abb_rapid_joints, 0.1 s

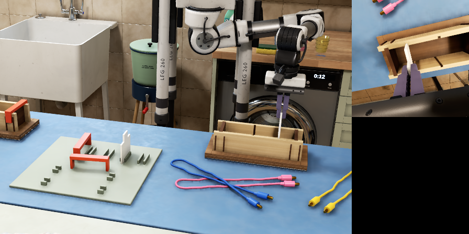R joints -97 99 81 119 78 93 -16, 576 249 147, 0 0 -100, -12 -99 0, 4. Torso joints 660. Base. Camera 1984 64 721, -92 -8 -39, -10 99 2
MoveAbsJ [-96.9,99.0,81.3,118.6,77.8,93.4,-15.6], vmax, fine, tool0;
g_MoveTo 3.9;
Set_torso [660.4];
Set_base [0.0,0.0,0.0];

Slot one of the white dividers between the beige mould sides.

MoveAbsJ [-96.9,98.5,82.0,118.8,78.5,93.0,-15.7], vmax, fine, tool0;
g_MoveTo 0.0;
Set_base [-0.1,0.2,0.0];
